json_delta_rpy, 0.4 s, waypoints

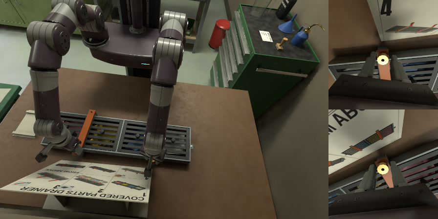R 563 -185 75, 0 0 -100, -27 -96 0, 38. L 568 159 75, 0 -1 -100, -30 -95 1, 38. Base. Camera 770 166 812, -53 3 -85, -8 99 8

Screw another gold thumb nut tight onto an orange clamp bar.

{"right": {"position": {"x": 0.9, "y": 0.4, "z": 0.2}, "rotation": {"roll": 0.0, "pitch": -0.4, "yaw": 0.2}, "grip": 0.20}, "left": {"position": {"x": 0.0, "y": -0.1, "z": 0.0}, "rotation": {"roll": 0.0, "pitch": 0.3, "yaw": 0.2}, "grip": 0.20}}
